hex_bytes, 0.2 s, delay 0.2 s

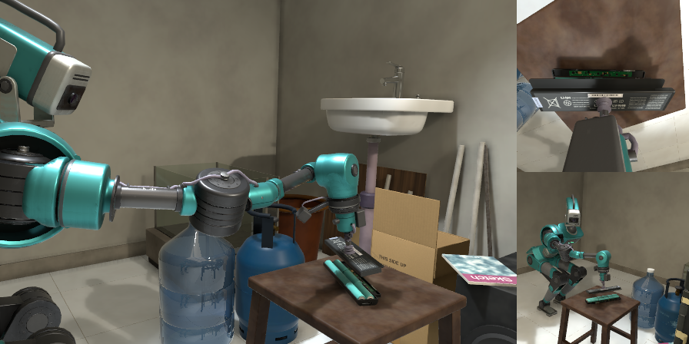R 204 303 873, 17 98 4, 42 -4 -91, 0. Camera 836, 0 15 99, 100 -2 0

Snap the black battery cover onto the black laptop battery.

800800800800800800FFF
